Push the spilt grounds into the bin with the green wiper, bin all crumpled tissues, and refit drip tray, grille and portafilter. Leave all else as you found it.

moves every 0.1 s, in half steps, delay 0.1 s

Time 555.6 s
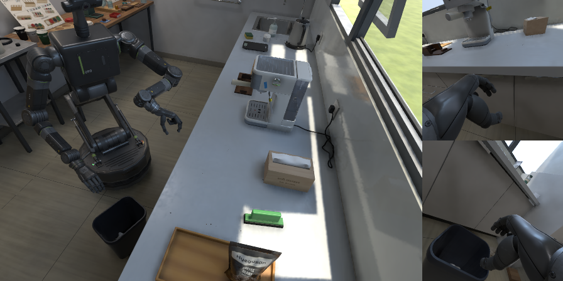C543 R366778439536589472570454445070t515504625i521589626m504589625r488590622l473590609e273717507 L464708483525588460405514470045t514483624i524423625m506423625r490460567l479461560e455679568

R499540502e500546500 L501540503e503574495
R500538500e499546502 L499540502e501574494
R499538502e497546501 L499538502e501576491
R500538500e498546499 L500538500e501578491
R500538500e498546499 L500538500e509562489
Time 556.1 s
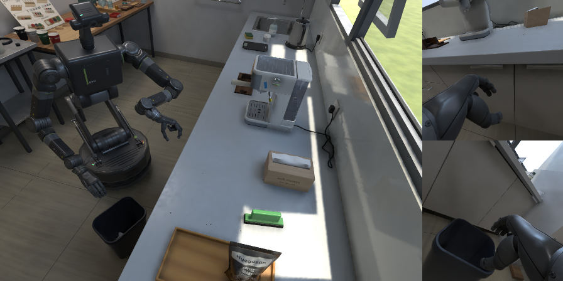C543 R366789439536589472570454445070t515504625i521589626m504589625r488590622l473590609e272729507 L464720483525588460405514470045t514483624i524423625m506423625r490460567l479461560e456699566

R500532500e498546499 L498532499e529528486
R500532500e496544500 L497528501e549492482
R502532501e498546499 L499530502e557472482
R503528499e496546500 L501528503500500500500e550476481
R501516498499500497500e494540499 L502516504e539488481
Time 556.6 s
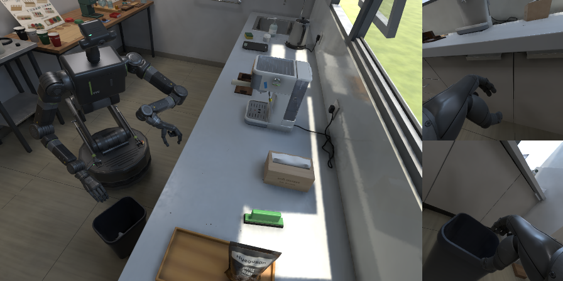C543 R366799439536589472570454445070t515504625i521589626m504589625r488590622l473590609e271742507 L464730483526588460406514470045t514483624i524423625m506423625r490460567l479461560e467699561

R501506498e496526500 L500506504498500499500e526490487
R501496498498500499500e500510500 L499496502e510488494
Re503500499
L499500502
hold
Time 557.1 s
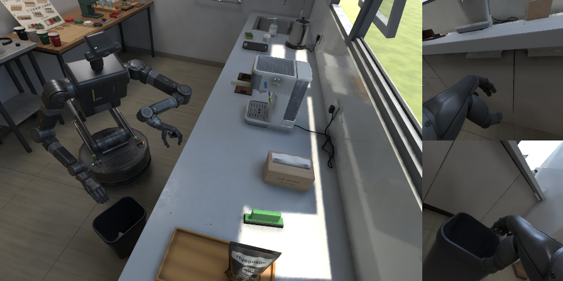C543 R367800438537588471569453445070t515504625i521589626m504589625r488590622l473590609e270745507 L464730483526587458406514470045t514483624i524423625m506423625r490460567l479461560e471697560

hold
hold
hold
hold
hold
hold
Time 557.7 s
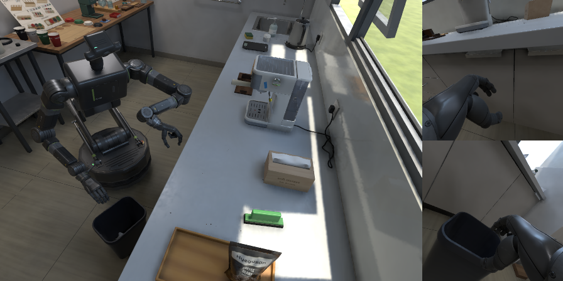C543 R367801438537588471569453445070t515504625i521589626m504589625r488590622l473590609e270745507 L464730483526587459406514470045t514483624i524423625m506423625r490460567l479461560e471697560

hold
hold
R502512501t500503500i500497500m500495500r500495500l499496500
R503528499l499496500
R505550499t500503500i500497500m500495500r500495500l499497500
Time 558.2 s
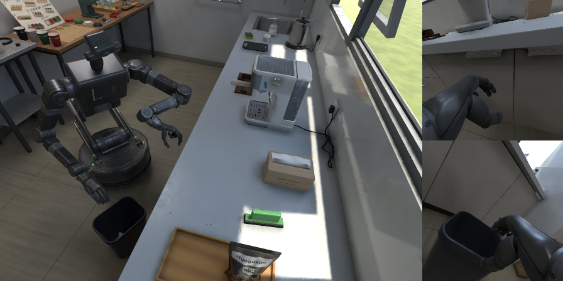C543 R367804438537588471569453445065t515506625i521587626m504586625r488586622l473585610e272746507 L464730483526587459406514470045t514483624i524423625m506423625r490460567l479461560e471697560

R507570495t500503500i500497500m500495500r500495500l499501499
R507580495500502500500t500503500i500496500m500495500r500495500l499503498
R509582496t500503500m500495500r500495500l499505498 L499498502
R509572496t500504500i500496500m500495500r500495500l499508498
R510558494t500504500i500496500m500495500r500495500
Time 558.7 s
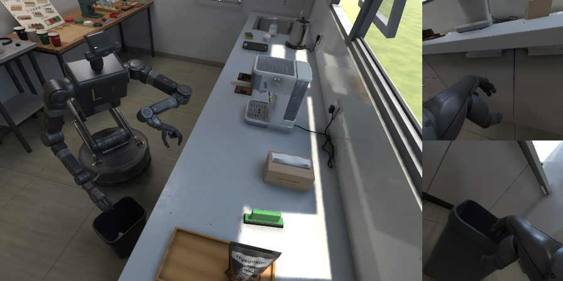C543 R369825437537588471569453445055t515510625i521583626m504579625r488579622l473584611e284751505 L464731483526587459406514470045t514483624i524423625m506423625r490460567l479461560e471697560

R511544493t500504500i500496500m500495500r500495500
R509532492t500504500i500495500m500495500r500495500
R506520494t500504500i500495500m500495500r500495500
R504510498t500504500i500494500m500495500r500495500
Rt500504500i500494500m500495500r500495500
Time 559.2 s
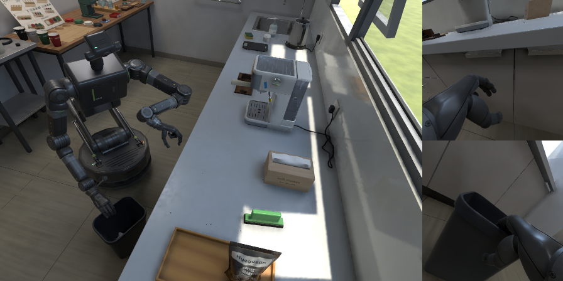C543 R372833435537588471569453445042t515516625i521575626m504571625r488572622l472590609e292753502 L464730483526587459406514470045t514483624i524423625m506423625r490460567l479461560e471697560

Rt500505500i500494500m500495500r500495500
Rt500505500i500494500m500495500r500495500
R500498500t500505500i500494500m500495500r500495500
Rt500505500i500493500m500494500r500495500
Rt500505500i500493500m500494500r500495500
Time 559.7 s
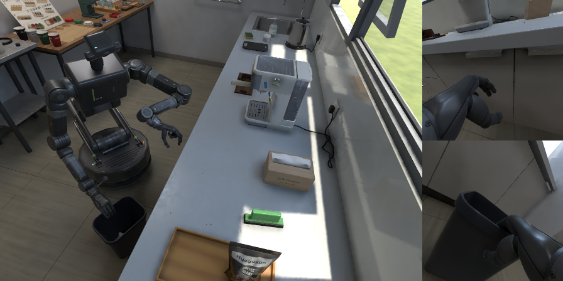C543 R372833435536588471569453445027t515523625i521566626m504563626r488564622l472590609e292753501 L464731483526587459406514470045t514483624i524423625m506423625r490460567l479461560e471697560

Rt500505500i500493500m500494500r500495500
Rt500505500i500493500m500494500r500495500
Rt499506500i500493500m500494500r500495500
Rt499505500i500499500m500494500r500495500
Rt500505499i500501499m500495499r500495500
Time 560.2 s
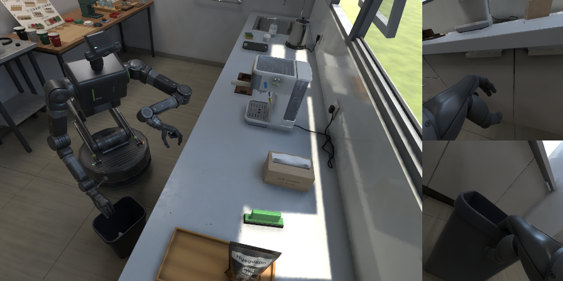C543 R372833435536588471569453445010t515530625i521557626m504554626r488557622l472590609e292753501 L464731483526587459406514470045t514483624i524423625m506423625r490460567l479461560e471697560

Rt500506499r500495500
Rt500505500m500499500r500496500
Rt500499500m500499499r500499499
Rt501511496i500493498m501495498r500497498
Rt503524489i499486495m501491495r500495498l501499500
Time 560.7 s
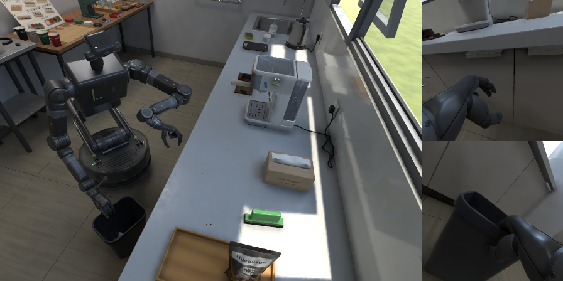C543 R372833435536588471569453445006t515534624i521558625m504553626r488554622l472590609e292753501 L464731483526587459406514470045t514483624i524423625m506423625r490460567l479461560e471697560

Rt504533483i499482492m501489494r501495498
R500494500t504531485i499487495m501489494r501494497l501499500
R500486500i499488495m501488494r501493497l500498501
R500478500r501494497
R500466500m499489494
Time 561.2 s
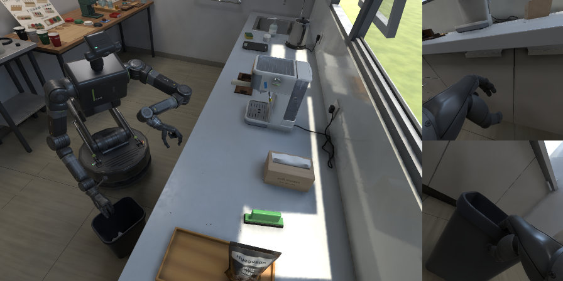C543 R372832435536589472569454444001t516536623i520553624m506551625r488551621l472588610e291753502 L464731483526587459406514470045t514483624i524423625m506423625r490460567l479461560e471697560

R502454501t503531484r500497499l501500500
R500440500
R500434500t502531484i501487494m500491495r499500500l500502499
R500442500
R499456502r500499500
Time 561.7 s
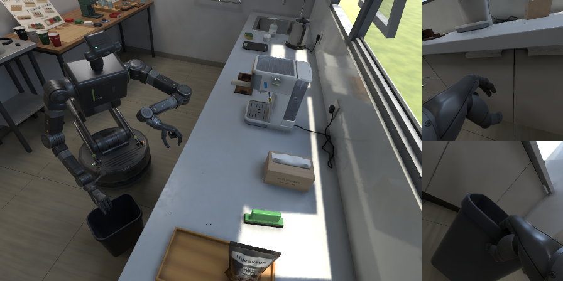C543 R372818435535589472569455444000t516537623i521553624m502550625r487550620l472587610e283750504 L464730483526587459406514470045t514483624i524423625m506423625r490460567l479461560e471697560

R499476502
hold
R500494500
R500494500496500495500t501531485r501497499
hold
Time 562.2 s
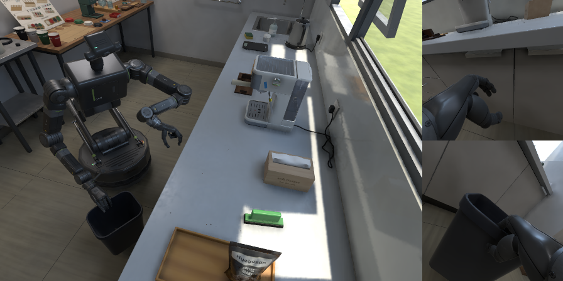C543 R372816435536589471569454444000t516536623i522553624m502550625r488550621l472586610e281750504 L464731483526587459406514470045t514483624i524423625m506423625r490460567l479461560e471697560

hold
R499494502497500498500
hold
hold
hold
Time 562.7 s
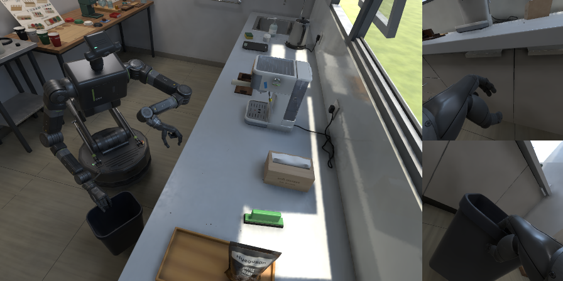C543 R371816435536588471569453445000t516536623i522553624m502550625r488550621l472586610e281750504 L464731483526587459406514470045t514483624i524423625m506423625r490460567l479461560e471697560

hold
hold
hold
Rt500531484m503490494 B499501500
B496506500
B491514500
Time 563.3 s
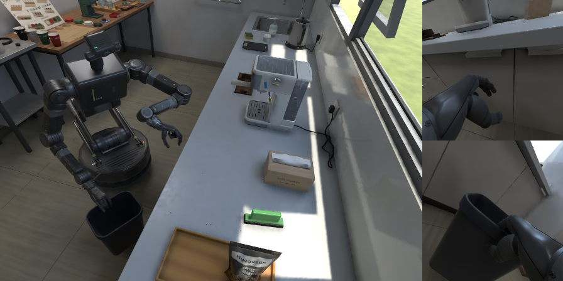C543 R372816435536589471569453444000t516536623i522553624m502550625r488550621l472586610e282750505 L464731483526587459406514470045t514483624i524423625m506423625r490460567l479461560e471697561

R501492503 B484523500
B478531500
B473538500
B470544500
B467548501
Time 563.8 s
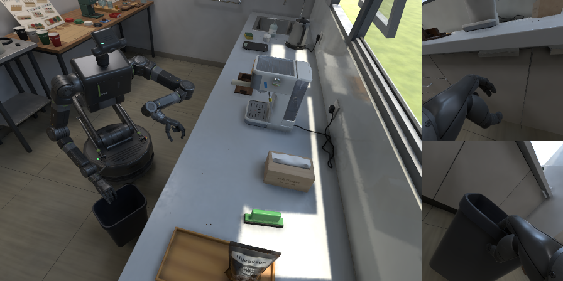C543 R376816451536588471569453444000t516536623i522553624m502550625r488550621l472586610e285750521 L468730499526587459406514470045t514483624i524423625m506423625r490460567l479461560e475697576

B464552501
B462554500
B463555500
B463554500
B465551500
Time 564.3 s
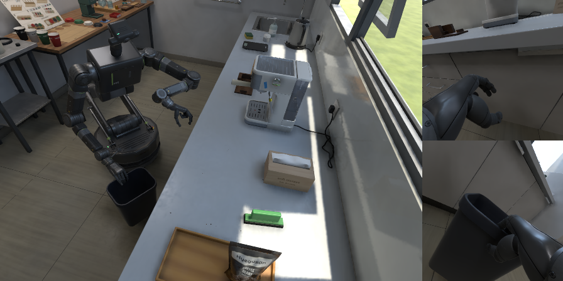C543 R385816489536588471569453445000t516536623i522553624m502550625r488550621l472586610e296750561 L478730537526587459406514470045t514483624i524423625m506423625r490460567l479461560e485697617

Rt499531484m503489493 B467547500
B471542501
B475536501
Rt499531485m499492495 B480529500
B486521500
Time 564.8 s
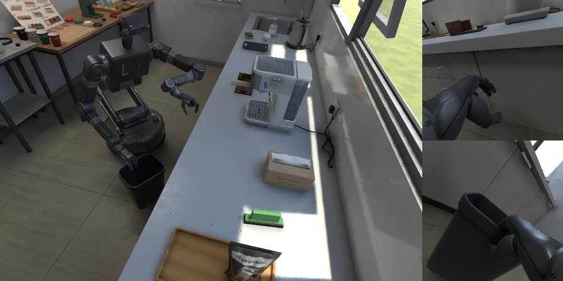C543 R392816516536588471569453445000t516536623i522553623m508550625r488551622l472586610e303750587 L485731565526587459406514470045t514483624i524423625m506423625r490460567l479461560e491697643

B492512500
R498496499498500496500i498489495r501495497
hold
hold
hold
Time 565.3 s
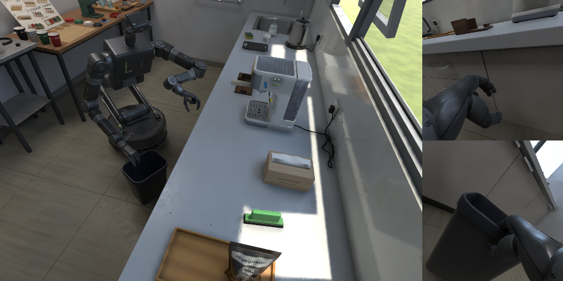C543 R394816521537588471569453445001t516536623i520553623m506551625r488551621l472587610e303750590 L486731569526587459406514470045t514483624i524423625m506423625r490460567l479461560e492697646

hold
Ri500488495m499490495r500497499
hold
hold
hold
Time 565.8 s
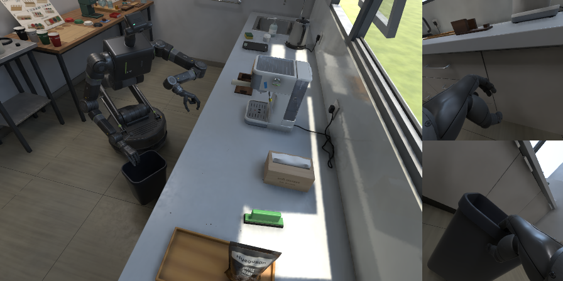C543 R394816521537588471569453445001t515536623i521553624m504551625r488551622l472587610e303750590 L486731569526587459406514470045t514483624i524423625m506423625r490460567l479461560e492697646

hold
Rm501489493r501495498
hold
hold
Rm497491495r500496498
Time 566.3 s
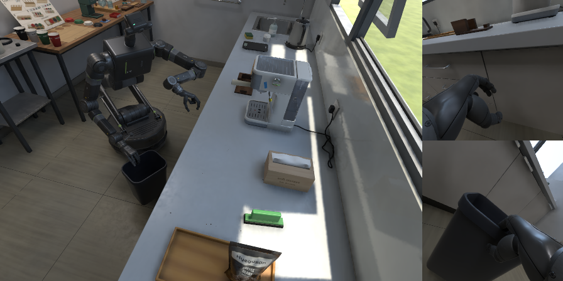C543 R394816521537588471569453445001t516536623i521552624m508550625r488550622l472587610e303750590 L486731569526587459406514470045t514483624i524423625m506423625r490460567l479461560e492697646

hold
R499498502
R498506503497494498500
R498518508498488499500t500531485m499490494r501495498
R497532510498482499500
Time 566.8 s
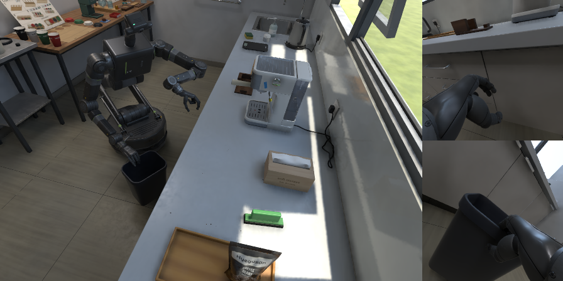C543 R393819522538588472571453448001t515536623i521553624m505550625r488550621l472588610e303749587 L486731569526587459406514470045t514483624i524423625m506423625r490460567l479461560e492697646

R494544510498478499500
R493542508498482499500
R494534506499488497500
R497524505
R499518502497498498500
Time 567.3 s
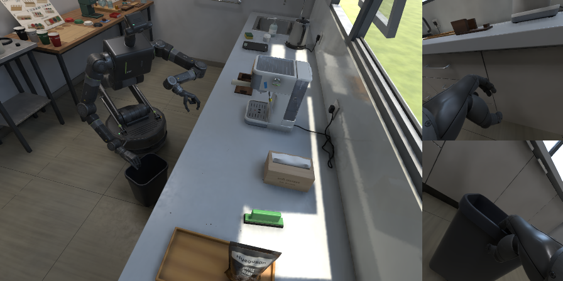C543 R392830524541589478578454458000t515536623i520553624m502550625r488550622l472588610e305748577 L486731569526587459406514470045t514483624i524423625m506423625r490460567l479461560e492697646

R501516503
R500512500
R500508500499500497500
R499504502
R496504502m503490494l501501500
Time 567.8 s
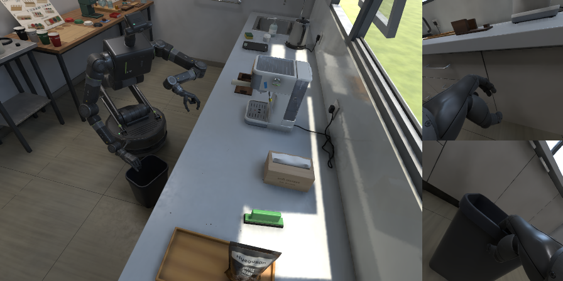C543 R393834524541588478578453458000t515536623i520553624m502550625r488550621l472588610e309749576 L486730570526587459406514470045t514483624i524423625m506423625r490460567l479461560e492697646

hold
hold
hold
hold
hold
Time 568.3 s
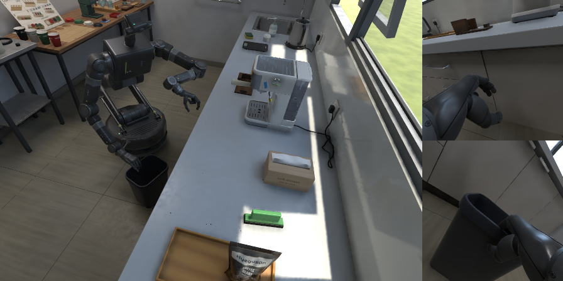C543 R393834524541588478578453458000t515536623i520553624m502550625r488550621l472588609e309749576 L486731570526587459406514470045t514483624i524423625m506423625r490460567l479461560e492697646

hold
R499496502498500499500
Rm503489493
R500496500
hold
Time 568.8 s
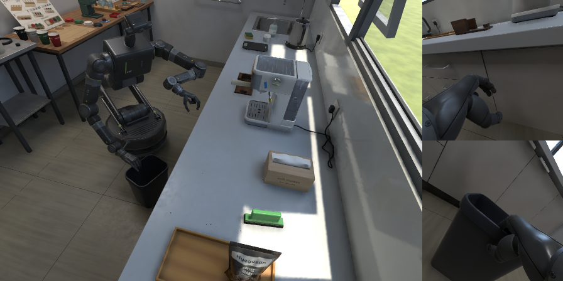C543 R393834524541588478578453459000t515536623i521553624m508550625r488549621l472588609e308749576 L486731569526587459406514470045t514483624i524423625m506423625r490460567l479461560e492697646

Rt500530485m497491495
hold
hold
hold
Rm501489494
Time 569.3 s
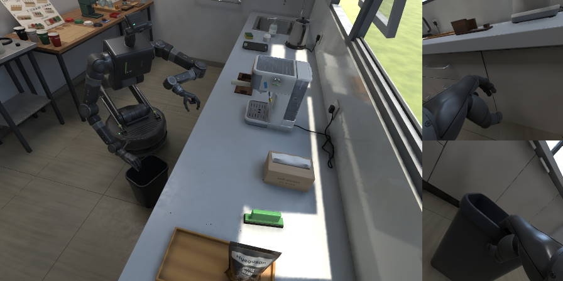C543 R393834524541588478578453459000t515537623i521553624m504550625r488550621l472588609e309749577 L486731569526587459406514470045t514483624i524423625m506423625r490460567l479461560e492697646

Rt500528487i499489495m501490494
R500496500500500500500t500514495i500495498m501495498r500498499
Rt501500500i501500500m501500500r500501500
Rt500499500i501501500m500501500l500501500
R499498502t500499500i500501500m500502500r500502500l500502499
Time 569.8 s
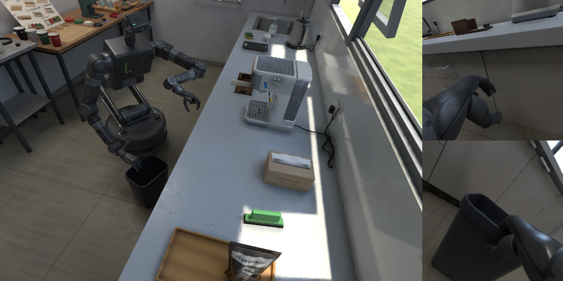C543 R393834524541589479578454458004t516534624i521555624m503551625r488550622l472589609e308749576 L486731569526587459406514470045t514483624i524423625m506423625r490460567l479461560e492697646

Rt499499500i500502500m500502500r500503500l500503499
Rt499497500i500503500m501504500r500504500l500503499
Rt499490500i500511500m500512499r500516502l500508497
Rt500484500i500519500m500517500r499518500l500511495
Rt500482501i500526500m500520500r499522501
